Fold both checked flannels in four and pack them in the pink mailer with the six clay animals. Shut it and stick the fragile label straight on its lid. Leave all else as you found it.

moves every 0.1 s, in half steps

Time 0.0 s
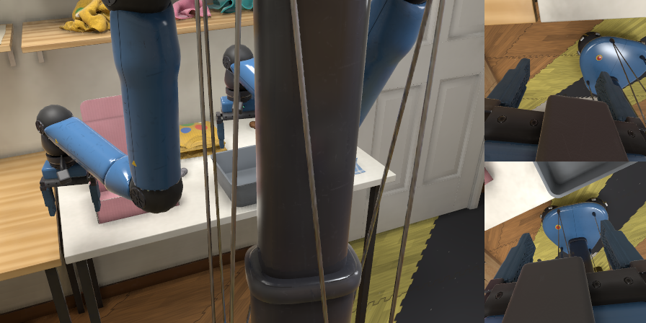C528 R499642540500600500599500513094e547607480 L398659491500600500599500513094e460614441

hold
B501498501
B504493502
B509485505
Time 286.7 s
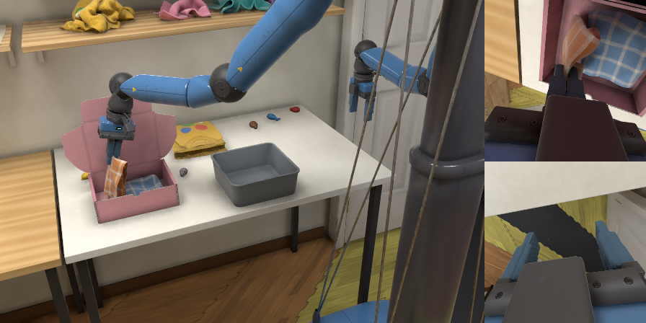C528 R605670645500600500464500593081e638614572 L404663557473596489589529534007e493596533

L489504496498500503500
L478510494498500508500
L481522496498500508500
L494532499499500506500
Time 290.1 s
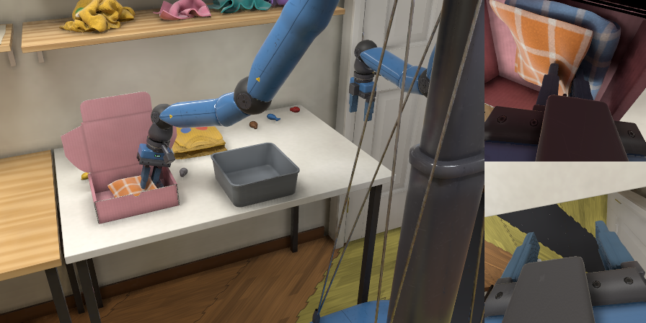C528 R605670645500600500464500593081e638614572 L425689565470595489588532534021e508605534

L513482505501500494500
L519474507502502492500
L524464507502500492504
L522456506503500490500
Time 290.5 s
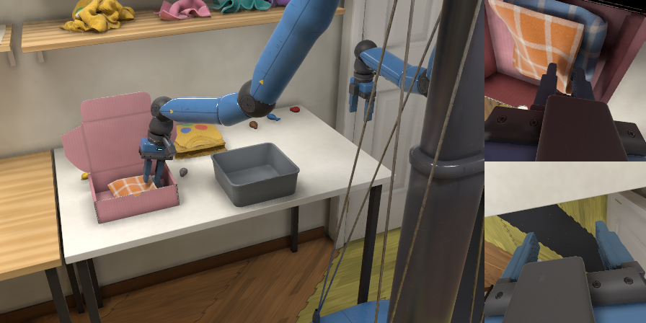C528 R605670645500600500464500593081e638614572 L429684567475596490590527535025e511607533

L516446505505500487512
L511438497504500486500
L506432494499500486515
L498434487495500488500
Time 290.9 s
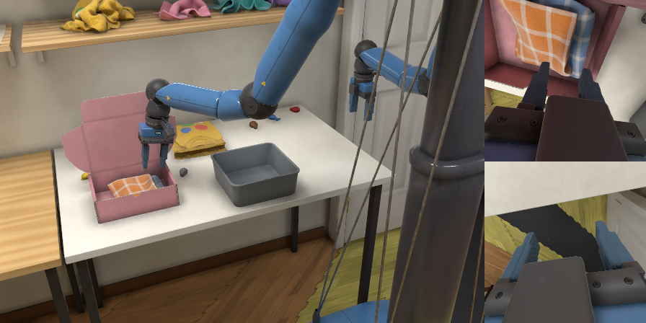C528 R605670645500600500464500593081e638614572 L432670567484598493592517535051e511607532

L493438484492500490510
L491448483492500493500
L492460486494498494500
L495480493
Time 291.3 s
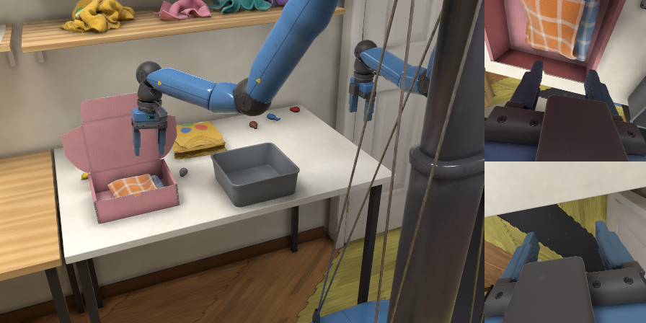C528 R605670645500600500464500593081e638614572 L431659563490599488593514534061e507605533

hold
L501500498
hold
L504500500502500501497
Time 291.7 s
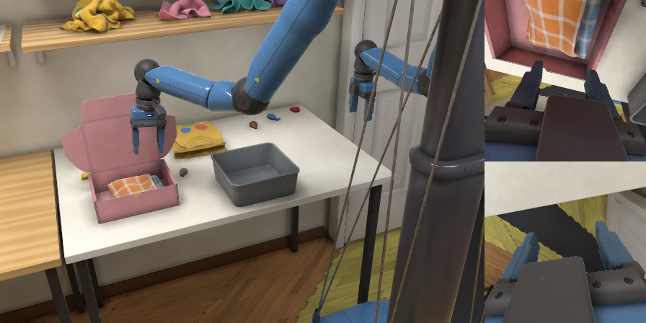C528 R605670645500600500464500593081e638614572 L430658563490599487593514535061e506605533

L523500509509500501500
L545500517517500498500
L565506527526498499494
L574510536532498500489
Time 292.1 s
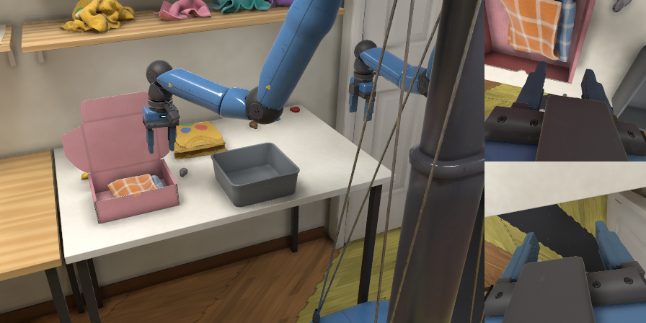C528 R605670645500600500464500593081e638614572 L441659568490599503592508537047e515610529

L568514542535498500500
L555520544535498500500
L544532547535500504500
L532544551536500510500
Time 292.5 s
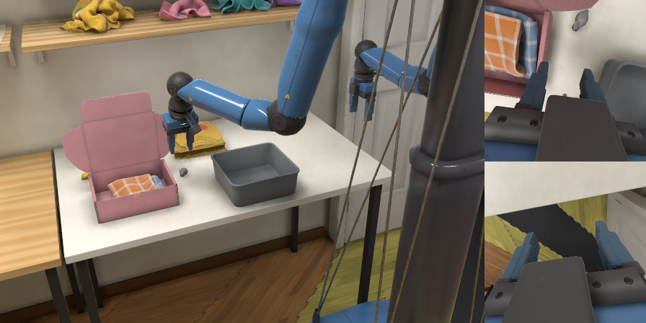C528 R605670645500600500464500593081e638614572 L453665578488595528592500539047e528615523

L522556554536500514500
L513564554533500515497
L502560548524500510500
L492552542515500506500
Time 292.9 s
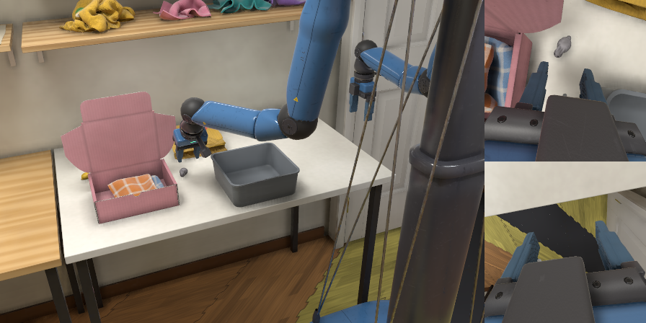C528 R605670645500600500464500593081e638614572 L455678589480586548592500539046e534616519

L486542531507500504500
L487532522505500503500
L493518512
hold
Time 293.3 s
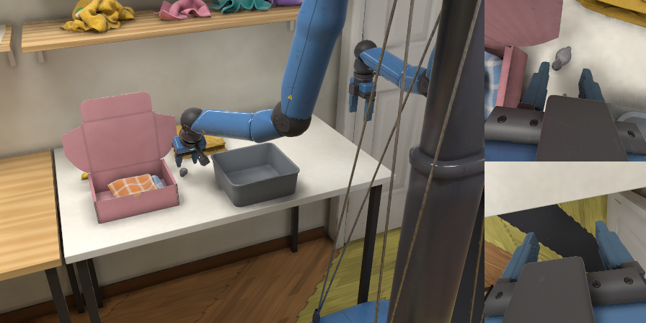C528 R605670645500600500464500593081e638614572 L453684594479584550592500539044e531616522

L500498500
hold
L499500502
L496510507
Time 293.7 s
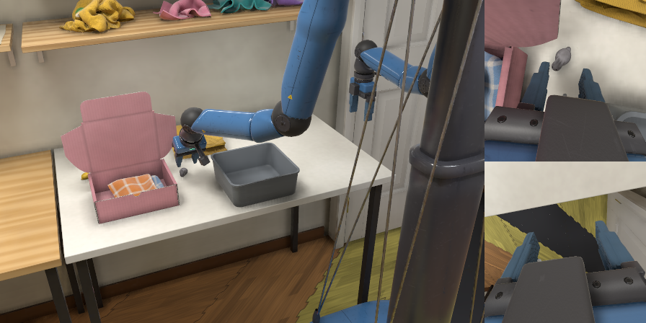C528 R605670645500600500464500593081e638614572 L453684594479584550592500539044e531616522

L493518512500500500504
L492528518
L490534522500500500506
L490534522
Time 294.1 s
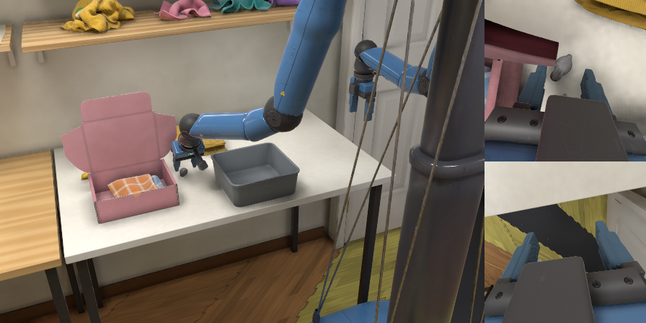C528 R605670645500600500464500593081e638614572 L451691598479584550592500539050e526614526

L490530522
L493524517
L496516511
L497508505
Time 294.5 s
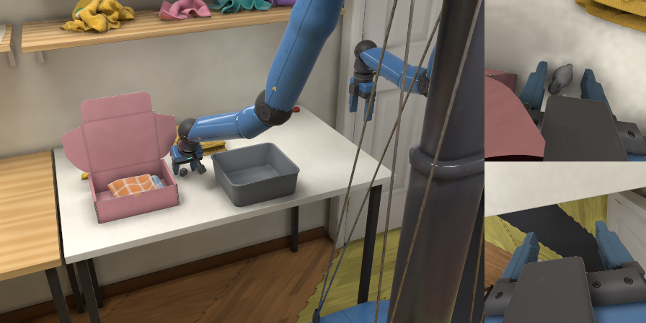C528 R605670645500600500464500593081e638614572 L449696602479584550592500539050e521612530

hold
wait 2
L501500498500500500497
L500500500500500500496
L500498500
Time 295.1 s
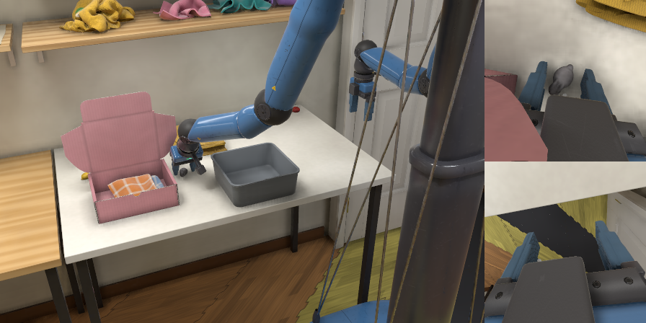C528 R605670645500600500464500593081e638614572 L449696602479584550592500539050e520611531

hold
L501500498500500500497
hold
L500500500500500500497
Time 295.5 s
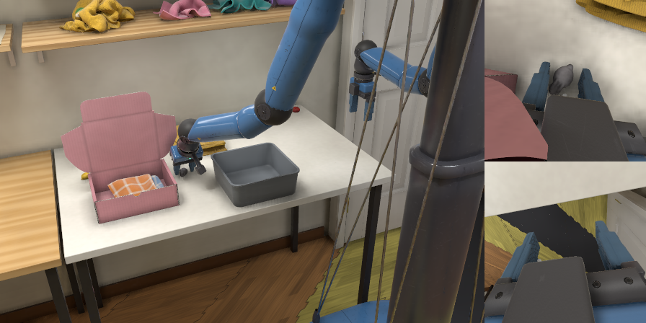C528 R605670645500600500464500593081e638614572 L449696602479584550592500539039e520611531

hold
L500498500500500500497
hold
L500500500500500500497
